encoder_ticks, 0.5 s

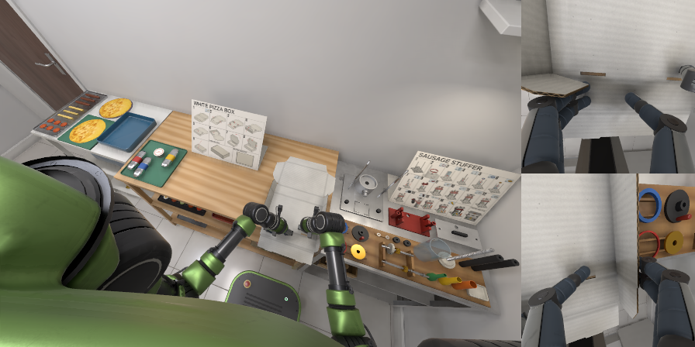R joints -17 -11 106 20 -81 103, 410 -127 870, 15 -28 -95, -1 -96 28, 52, tips 0 -35 145, 12 35 147, -12 35 147. L joints -21 -16 106 43 -70 99, 368 26 866, 14 -11 -98, -2 -99 11, 49, tips 0 33 145, 12 -33 147, -12 -32 147. Torso joints 744. Base. Camera 94 21 1737, 52 17 -84, 32 -95 0
1854,1922,3252,2280,1130,3216,52,0,-35,145,12,35,147,-12,35,147,1810,1871,3252,2540,1252,3179,49,0,33,145,12,-33,147,-12,-32,147,744,0,0,2048

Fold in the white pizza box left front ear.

1844,1926,3229,2266,1141,3222,79,0,-63,145,12,31,146,-12,35,146,1864,1936,3251,2549,1168,3178,48,0,34,145,12,-31,147,-12,-33,147,743,0,0,2048
